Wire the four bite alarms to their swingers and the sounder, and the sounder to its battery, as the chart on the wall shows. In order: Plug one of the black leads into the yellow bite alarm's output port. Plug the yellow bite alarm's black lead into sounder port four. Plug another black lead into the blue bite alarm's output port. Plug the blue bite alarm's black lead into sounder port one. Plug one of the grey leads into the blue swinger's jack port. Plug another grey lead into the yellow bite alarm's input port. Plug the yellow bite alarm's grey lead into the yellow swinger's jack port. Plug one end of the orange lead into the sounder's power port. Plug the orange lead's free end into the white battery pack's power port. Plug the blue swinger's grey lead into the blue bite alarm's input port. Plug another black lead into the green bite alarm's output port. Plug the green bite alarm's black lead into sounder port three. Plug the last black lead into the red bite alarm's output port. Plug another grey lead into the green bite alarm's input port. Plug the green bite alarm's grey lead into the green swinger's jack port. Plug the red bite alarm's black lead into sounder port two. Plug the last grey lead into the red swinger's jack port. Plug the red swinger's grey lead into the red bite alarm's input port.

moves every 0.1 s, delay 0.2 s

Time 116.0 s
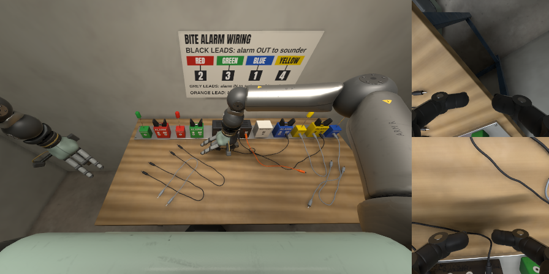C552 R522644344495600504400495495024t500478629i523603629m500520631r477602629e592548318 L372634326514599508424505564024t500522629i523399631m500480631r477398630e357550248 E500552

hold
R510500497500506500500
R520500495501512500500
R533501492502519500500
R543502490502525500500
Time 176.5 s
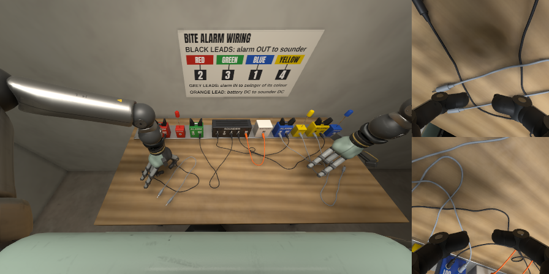C552 R630633326486599509424495436024t500478629i523602630m500520630r477603629e646550248 L457647315502599486587505550024t500522629i523398629m500480631r477398629e395536308 E500552

L505500479499530500500
L505500479499531500500
L505501479499530500500
L505501479499530500500
L505500479498531500500e524495509
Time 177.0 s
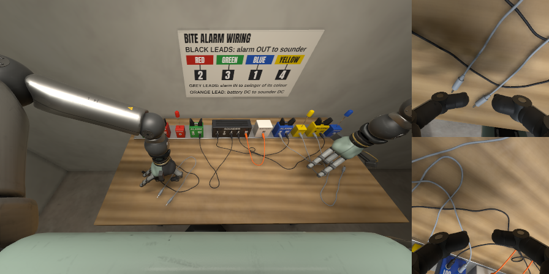C552 R630633326486599509424495436024t500478629i523602630m500520630r477603629e646550248 L460648304494599486600505493024t500522629i523398629m500480631r477398629e404535313 E500552

L505501479499530501500
L505505482499525501500
L504511485499521500500
L501517491500513500500
L499519495500506500500e506522505
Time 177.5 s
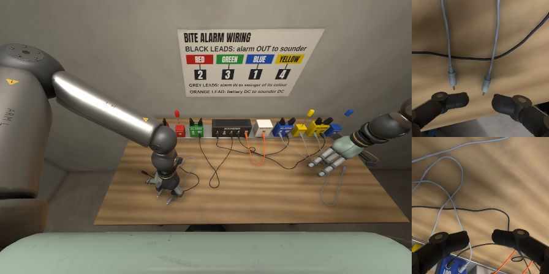C552 R630633326486599509424495436024t500478629i523602630m500520630r477603629e646550248 L463650295486598489583506444024t500522629i523398629m500480631r477398629e416535318 E500552

L499513498
hold
hold
hold
L500506498t500497500m500503500
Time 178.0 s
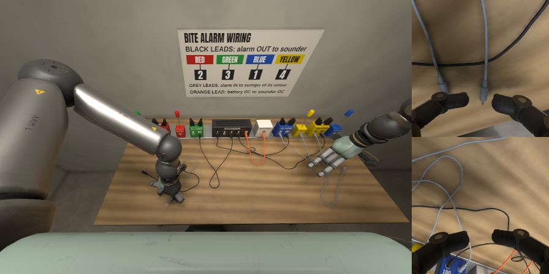C552 R630633326486599509424495436024t500478629i523602630m500520630r477603629e646550248 L463656293485598489580505440024t500522629i523398629m500480631r477398629e418541319 E500552

L500512498t500497499i500501500m500505498r500501501
L499513498500499499500t500499500i500500499m500501500r500499500
L499512499t500499500i500499499m500502499r500500501e497515500
L499511498t500495498i500499500m500508497r500504503e494519499
L499510499t500498501i500496497m500502501r500501500e496517500
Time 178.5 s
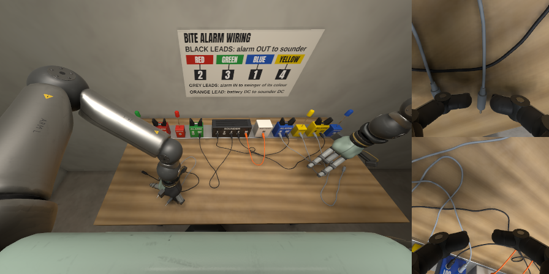C552 R630634326486599509424495436024t500478629i523602630m500520630r477603629e646550248 L464662293486598489580505440019t500520628i523401632m500483630r477397629e418547320 E500552

L499506499t500496501m500503502r500499499e499510501
Lt500497501m500503502r500497498e500504500
Lt500496500
Lt500496500m500505500
Lt500496500m500505500
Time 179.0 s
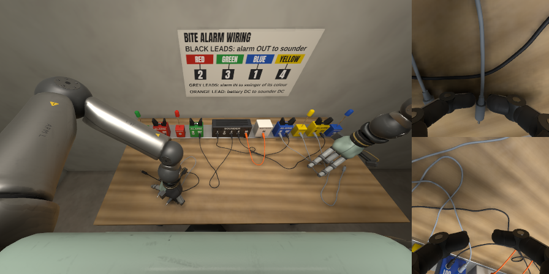C552 R630632326486599509424495436024t500478629i523602630m500520630r477603629e646550248 L464664293486598489580505440009t500515629i523398629m500489631r477397629e417550320 E500552

Lt500496500m500505500
Lt500501500m500502499
Lt500495496i500503503m500510493r500502502
Lt500490492i500506505m500518486r500505504
Lt500486490m500521483r500508506
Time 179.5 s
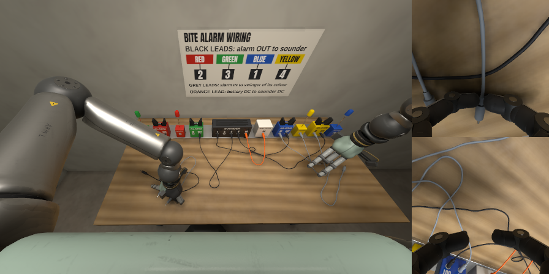C552 R630632326486599509424495436024t500478629i523602630m500520630r477603629e646550248 L464664293486598489580505440002t500513629i523398630m500493630r477398629e417550320 E500552

Lt500487492i500506505m500519487r500507505
L499500498500500500500i500506505m500520486r500506505
Lt500491495i500506505m500516490r500507504
Lt500494497i500507506m500511494r500507504
Lt500493497i500509506m500512493r500507504
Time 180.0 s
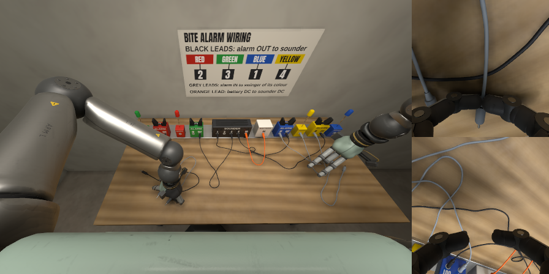C552 R630632326486599509424495436024t500478629i523602630m500520630r477603629e646550248 L464664293486598490580505441000t500511627i523401633m500494629r477407637e417550320 E500552

L500498499t500490495m500516490r500507504
L500488499t500488493i500506505m500518487r500507504
L500475499t500487492i500507505m500520485r500507504
L500459501500496500500i500507504m500520486r500506503
L501452504500491500500t500491495i500507504m500515490r500506502
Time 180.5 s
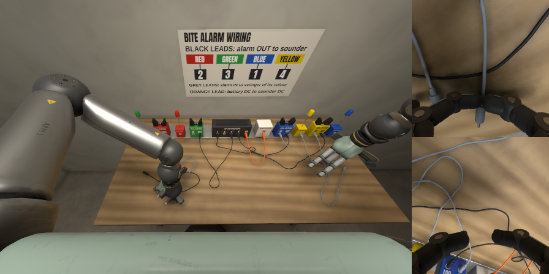C552 R630632326486599509424495436024t500478629i523602630m500520630r477603629e646550248 L464658293486598490580505441000t500511628i523408638m500494630r477419643e416546319 E500552

L502469510500482500500t500493496i500507504m500513492
L504488516501473500500t500491495i500507504m500515490r500501500
L504498519501469500500t500490494m500517489
L505500518501469500500t500488493m500519487
L505501517501469500500t500487491m500521484r500499500
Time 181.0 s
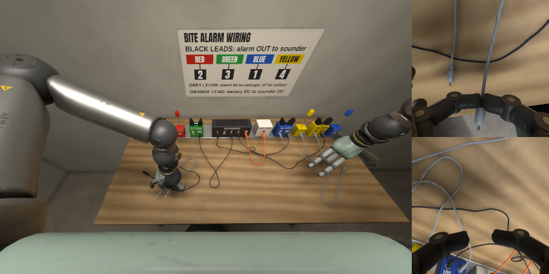C552 R630632326486599509424495436024t500478629i523602630m500520630r477603629e646550248 L466645300490599486597506475000t500511628i523419644m500494630r477424645e409537316 E500552

L505501517502469500500t500485490m500523482e493503498
L504500517502469500500e496501498
L505500517502469501500e494505499
L505501517501469501500e495508499
L504501517501469501500e496507499
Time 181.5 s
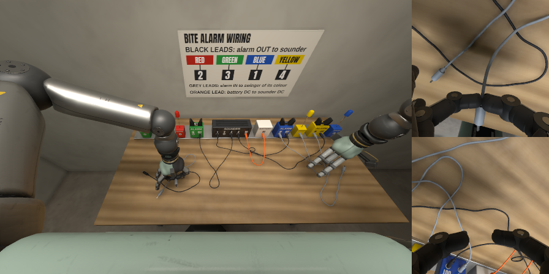C552 R630633326486599509424495436024t500478629i523602630m500520630r477603629e646550248 L469646310498599485594507534000t500510628i523420645m500494630r477423645e405540315 E500552

L505500517502469501500e498504500
L505500516501469501500e498505500
L504500517501470501500e501504501
L504500517501470501500e502505501
L505500517501469501500
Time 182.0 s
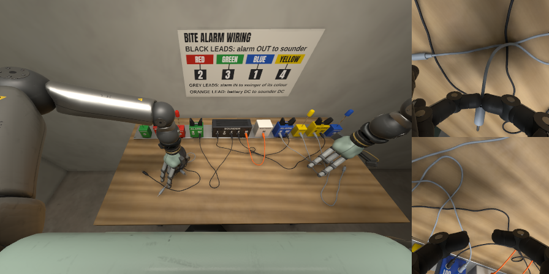C552 R630633326486599509424495436024t500478629i523602630m500520630r477603629e646550248 L472646320504599487558508581000t500510628i523420645m500494631r477423645e404543314 E500552

L505501516500468501500
L505500517500469501500
L505501517500469501500
L505500517500469501500
L505500516500470501500
